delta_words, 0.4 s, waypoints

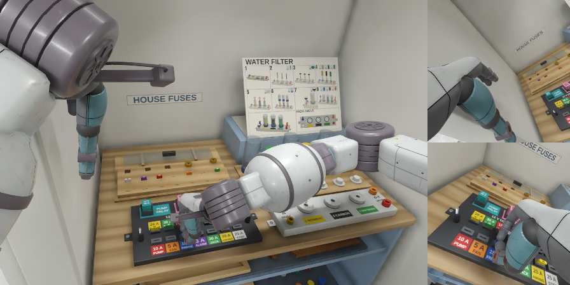R -33 617 536, -16 99 -1, -26 -3 97, 0, tips 24 45 132, 28 67 135, 8 56 79. L -191 241 400, -19 96 18, 34 24 -91, 119, tips 22 14 152, 30 -130 154, 6 -130 154. Base. Camera 650, 4 52 85, 100 -7 0

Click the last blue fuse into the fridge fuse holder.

R up 10 away 1 tipaway 0 open 5t500493501i499509500m500500504 L right 0 tipaway 0 B500500500
